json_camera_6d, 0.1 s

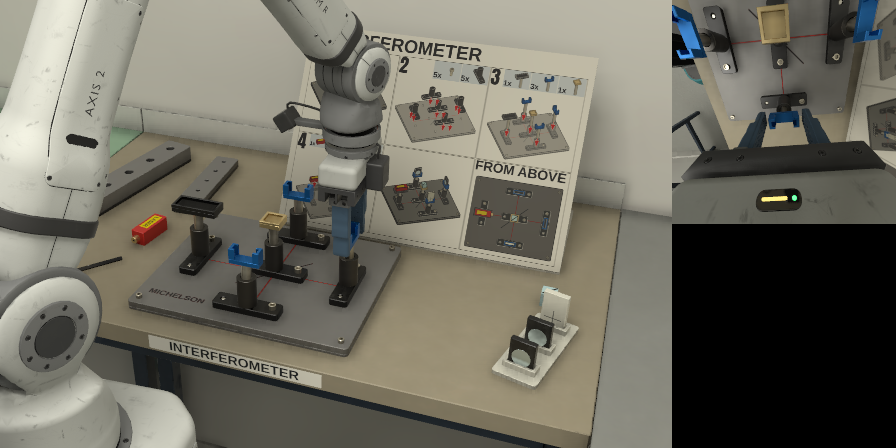R 17 13 1127, -1 86 50, 32 -47 82, 51. Base. Camera 670, 1 -87 -50
{"arm": {"position": [0.017, 0.013, 1.127], "rotation": [-0.947, -0.170, 0.273, 0.322, -0.472, 0.821], "gripper": 0.051}, "base": [0.000, 0.000, 0.000]}

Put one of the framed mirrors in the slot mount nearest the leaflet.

{"arm": {"position": [0.017, 0.007, 1.123], "rotation": [-0.948, -0.168, 0.272, 0.319, -0.473, 0.821], "gripper": 0.051}, "base": [0.000, 0.000, 0.000]}
